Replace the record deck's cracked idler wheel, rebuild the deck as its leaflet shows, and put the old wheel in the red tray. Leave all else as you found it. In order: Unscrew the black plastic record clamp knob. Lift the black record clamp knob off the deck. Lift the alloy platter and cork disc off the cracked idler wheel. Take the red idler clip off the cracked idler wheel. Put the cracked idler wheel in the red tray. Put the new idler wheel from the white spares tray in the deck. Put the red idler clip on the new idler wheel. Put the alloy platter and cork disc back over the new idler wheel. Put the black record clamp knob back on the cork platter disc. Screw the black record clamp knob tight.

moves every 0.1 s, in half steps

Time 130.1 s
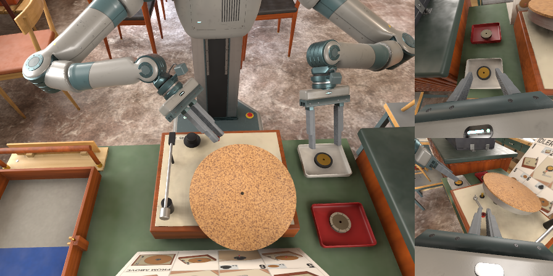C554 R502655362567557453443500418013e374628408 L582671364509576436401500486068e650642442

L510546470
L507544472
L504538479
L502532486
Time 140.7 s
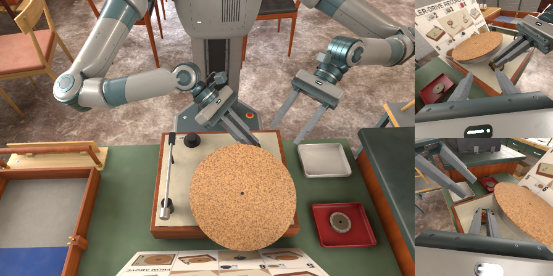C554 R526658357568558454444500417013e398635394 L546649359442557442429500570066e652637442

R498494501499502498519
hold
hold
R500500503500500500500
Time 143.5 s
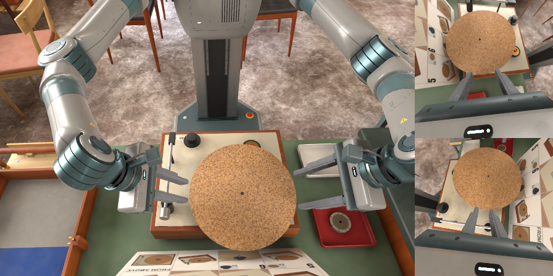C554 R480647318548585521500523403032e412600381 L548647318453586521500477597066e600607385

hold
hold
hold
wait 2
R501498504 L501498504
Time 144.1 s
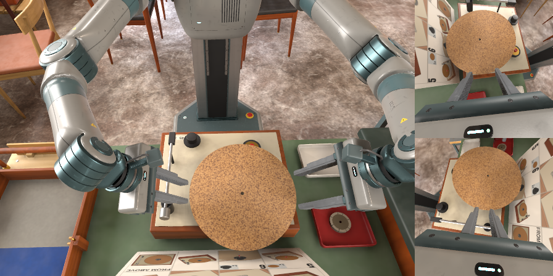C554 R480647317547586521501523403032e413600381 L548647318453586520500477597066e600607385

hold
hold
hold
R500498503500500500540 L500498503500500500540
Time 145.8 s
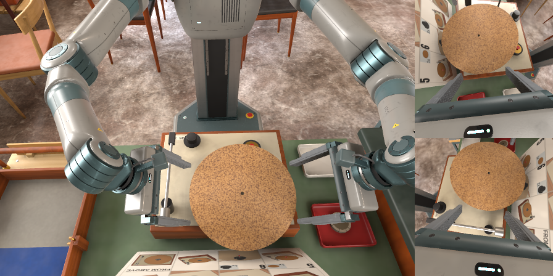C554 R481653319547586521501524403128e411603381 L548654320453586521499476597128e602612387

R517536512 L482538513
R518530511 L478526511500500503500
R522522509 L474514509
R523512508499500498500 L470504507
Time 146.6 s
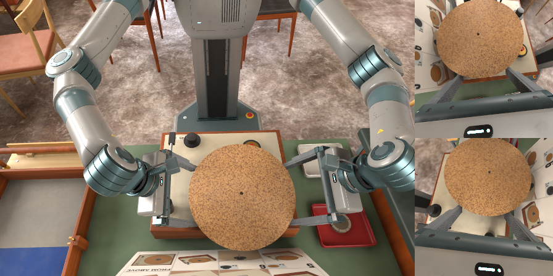C554 R485659320547586521500523403128e412607381 L544659321453586520499477597128e602617388

R539500508
hold
hold
R538490507 L468490507
R538480507 L468480507
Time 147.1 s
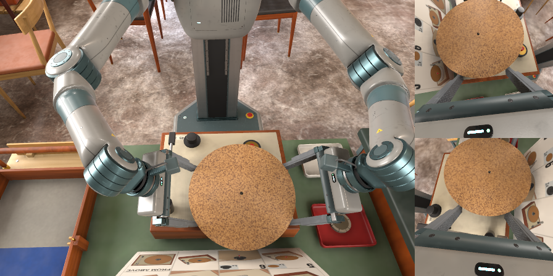C554 R485659320546586521500523403128e412607381 L544659321453586520499477597128e602616387

R538468507495502494500 L468466507496500508500
R536454508491502492500 L468454507490500510500
R534444509483502490500 L466442508483500510500
R534438512477502490500 L464440509477500510500
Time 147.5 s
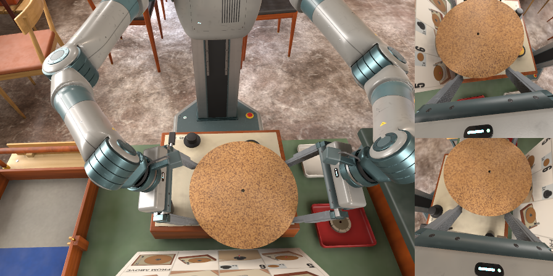C554 R486655321545587518501520402128e410605382 L545655321454587517499480598128e605615388

R532440519476502491500 L463442518474500509500
R531446532477502490500 L460448530477500510500
R527462550482500489500 L458462547480502510500
R525474564486500488500e442504526 L456476561486502511500
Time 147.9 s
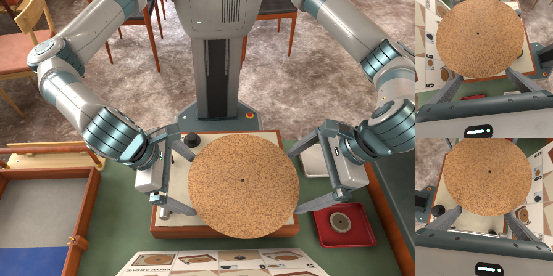C554 R485649324545589507500507400128e401602385 L544648324455589506499492600128e613615392

R522484573489500488500 L453488570488502511500
R524490575492500489500 L452494573491502512500
R524492569492500489500 L456494568493502510500
R526492561 L457494560
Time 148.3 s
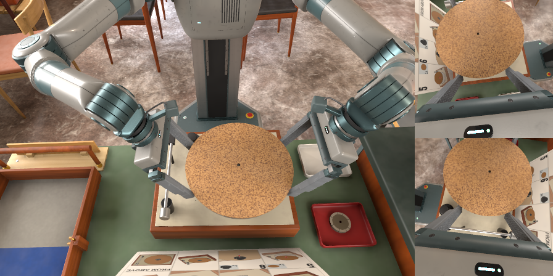C554 R483648334545589502500502400128e391602390 L542648334455589501499498600128e620618397

R528492544 L458494544496502511500
R530490530 L462494529
hold
L464492509
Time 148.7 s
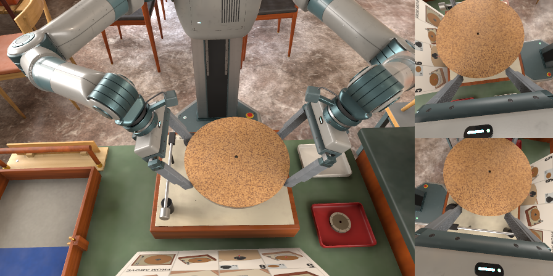C554 R482649339545589500500500400128e387602392 L541648339455589500499500600128e623619400

hold
hold
R533496508 L465498506
R533502508 L465504506
R535508506 L465510506
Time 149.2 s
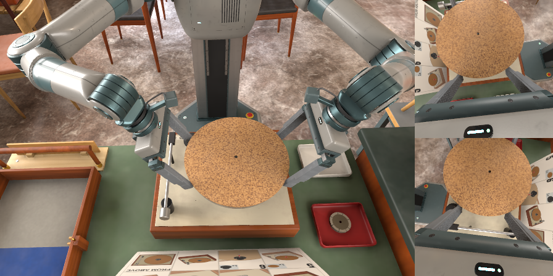C554 R482650339545589501500501400128e387602392 L541649340455589500499499600128e623620400

R535510506 L466512505
R535510506 L465512504
R535510506 L464512505
R535510506 L464512505
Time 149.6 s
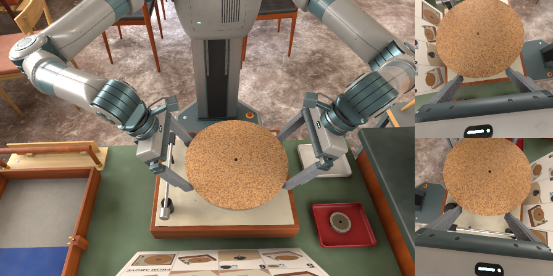C554 R482653339545589501500501400128e387604393 L541652340455589500499499600128e623621400

R535508506 L465510506
R535504506 L465508506
R535500506 L465504506
hold
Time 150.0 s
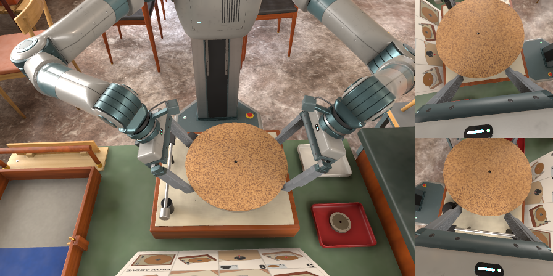C554 R482655339545589501500500400128e387606393 L541655340455589500499499600128e624623401

R533494508
R533492508499500488500
hold
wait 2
R535498506 L465500506
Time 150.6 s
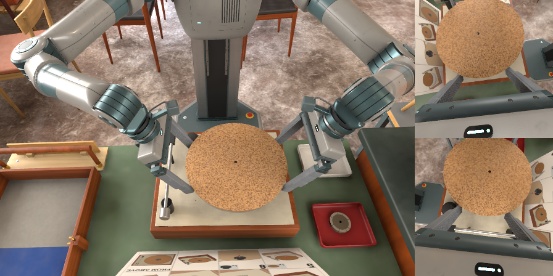C554 R482655339545589500500500400128e386606393 L541655340455589500499500600128e624623401

R535506506 L464508505
R535514506 L464516505
R534514505 L465518504
R534514505 L465516504
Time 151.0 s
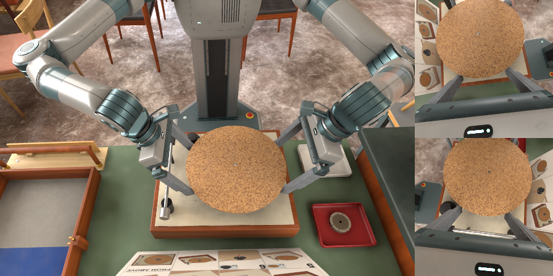C554 R482659339545589500500500400128e386607393 L541659339455589500499500600128e624624402

R534510505 L464512505
R535508506 L464510505
R532506506 L466508505
R524502505498500491500 L475502504
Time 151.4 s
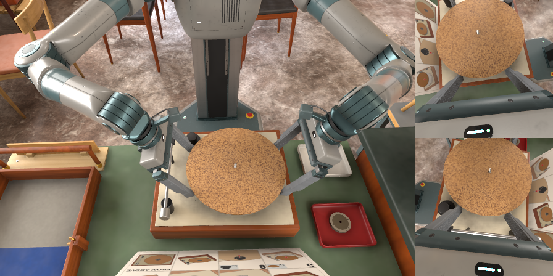C554 R482661339546589500500500400128e386609393 L541661339455589500499500600128e624626402

R512500503500498493500 L485502504499502508500
R502500503499498496500 L497500502499500506500
R491496502 L507498502500500503500
R482486503500500497500 L514486502
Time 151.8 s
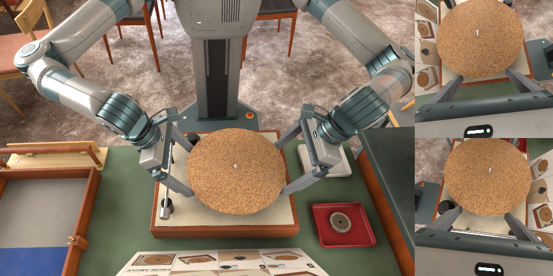C554 R482661339547588500501499400128e386609394 L542661339453588499499500600128e625626403

R474472502 L520472503
R472456503 L521454502
R475448504 L517446502
R481446502 L511444502
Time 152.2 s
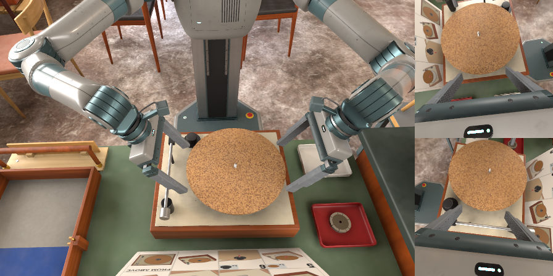C554 R478655339547588500500500400128e383607395 L545655340453588499499500600128e626624403

R488448501 L507450502
R494460502 L503462500
R497474502 L501474502
hold
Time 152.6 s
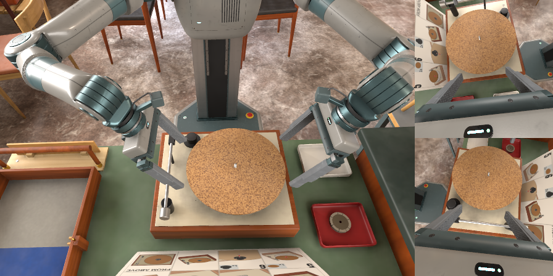C554 R477649339547588500500500400128e382604395 L545649339453588499499500600128e626620402

hold
hold
hold
R504494525501506512460 L507488512498488507500
R509492548502512523460 L514480522494476515500
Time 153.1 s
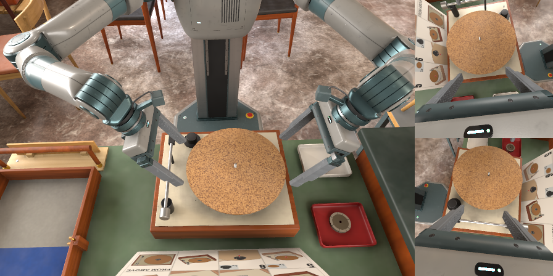C554 R477649340545589500499500400101e382603395 L545648340452588498496501600128e627620402

R513488570504516532460 L521472532491466522500
R514488582505518536460e532444479 L524468535489462526500
R512486583504520539468 L525466536490460527500
R510488583506522541500 L524466535490458527500
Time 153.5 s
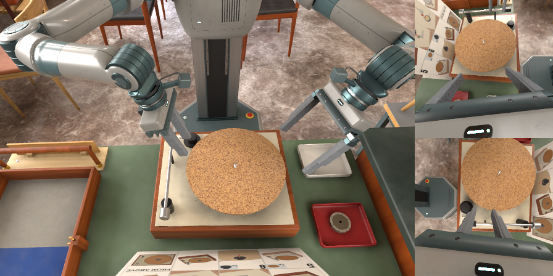C554 R479647353526596498488501401044e385595393 L549643345443580481475505597128e638623414

R510488583506522541500 L524466535490458527500
R507492580506520541500 L524466535490460527500
R507504570504516535500 L524464535490460527500
R508520557503514528500 L526464535490460527500
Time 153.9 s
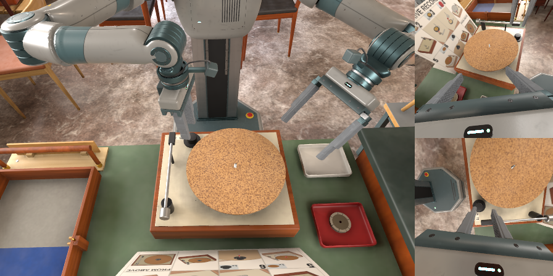C554 R481646365505600499477500403044e394587388 L553638350438570463453504588128e649625428

R504542539 L525464534490462527500
R501558524503504508500 L524468532491464524500
R498566511 L518474527493472520500
R498564504 L510480520495480514500
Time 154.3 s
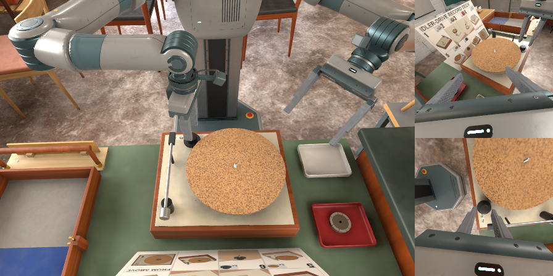C554 R481655368500600500475500403044e398590386 L557634355439560448436501577128e657624442

R498554501500500500500 L505486514496488508500
R498544501 L503492508498492504500
R500530503
R500518503
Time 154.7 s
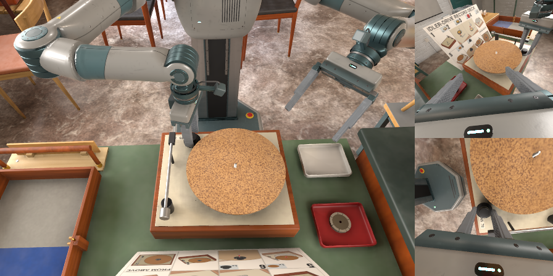C554 R481662368500600500475500403044e398595386 L558633356439557445433500574128e659623445

hold
hold
R497500502
hold
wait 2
